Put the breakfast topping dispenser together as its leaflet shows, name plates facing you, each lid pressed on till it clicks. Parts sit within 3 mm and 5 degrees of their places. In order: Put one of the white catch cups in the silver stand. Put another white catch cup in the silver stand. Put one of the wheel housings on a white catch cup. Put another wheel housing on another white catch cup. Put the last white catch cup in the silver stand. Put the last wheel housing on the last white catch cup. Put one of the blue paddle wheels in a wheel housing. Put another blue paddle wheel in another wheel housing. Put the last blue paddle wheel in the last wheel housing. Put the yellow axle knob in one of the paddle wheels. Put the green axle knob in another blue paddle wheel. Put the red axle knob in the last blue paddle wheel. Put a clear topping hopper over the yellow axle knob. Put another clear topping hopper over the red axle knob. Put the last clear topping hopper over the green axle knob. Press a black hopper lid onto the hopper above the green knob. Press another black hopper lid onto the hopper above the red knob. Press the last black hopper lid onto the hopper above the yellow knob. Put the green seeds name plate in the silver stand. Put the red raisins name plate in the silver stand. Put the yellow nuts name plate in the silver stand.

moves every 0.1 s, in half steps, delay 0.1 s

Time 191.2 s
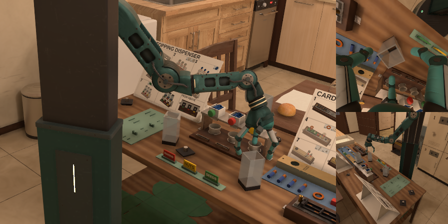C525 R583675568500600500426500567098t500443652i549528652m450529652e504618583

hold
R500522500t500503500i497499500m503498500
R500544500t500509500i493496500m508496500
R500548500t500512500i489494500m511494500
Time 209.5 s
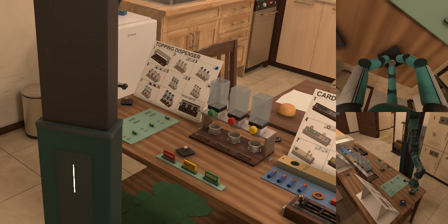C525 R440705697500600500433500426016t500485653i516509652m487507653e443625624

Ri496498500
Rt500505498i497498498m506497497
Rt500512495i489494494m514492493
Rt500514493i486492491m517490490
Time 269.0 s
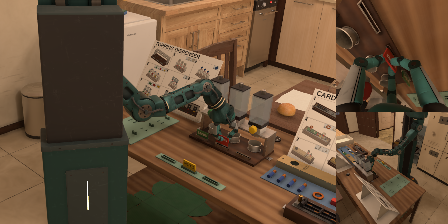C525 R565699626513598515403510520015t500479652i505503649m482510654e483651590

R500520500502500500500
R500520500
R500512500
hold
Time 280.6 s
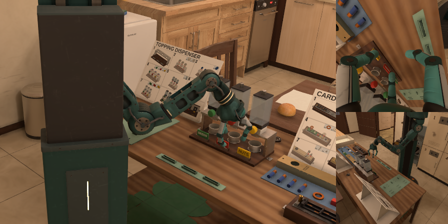C525 R566676589513598513403511521071t500456652i538522652m462522653e485654574

hold
hold
hold
hold
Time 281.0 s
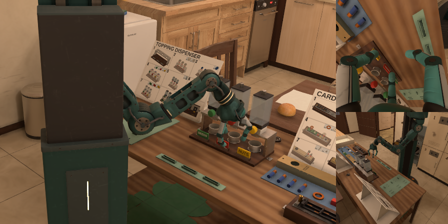C525 R566676589513598513403511521071t500456652i538522652m462522653e485654574

done
